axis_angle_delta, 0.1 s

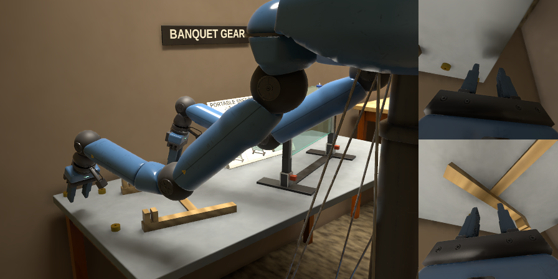R 705 4 92, 23 13 -97, -50 87 0, 40. L 748 366 60, 50 0 -87, 0 100 0, 39. Base. Camera -368 844 532, 70 -67 -25, -70 -72 -2

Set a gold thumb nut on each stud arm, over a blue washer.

right position: 0.0 0.0 0.0
left position: 0.0 0.0 0.0
base: 2.9 1.3 -1.2
